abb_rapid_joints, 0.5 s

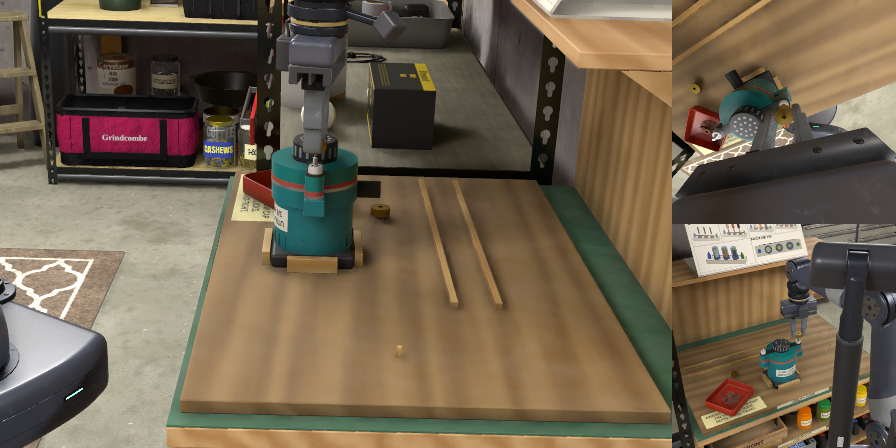R joints -40 19 70 0 91 -165, 389 274 183, 0 -1 -100, 42 -91 1, 24. Torso joints 405. Camera 1040 -715 525, -50 79 -35, 84 54 3
MoveAbsJ [-39.8,19.3,70.0,-0.2,90.9,-165.0], vmax, fine, tool0;
g_MoveTo 24.4;
Set_torso [404.7];

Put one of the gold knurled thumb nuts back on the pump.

MoveAbsJ [-39.8,19.6,71.1,-0.2,89.5,-165.0], vmax, fine, tool0;
g_MoveTo 18.8;
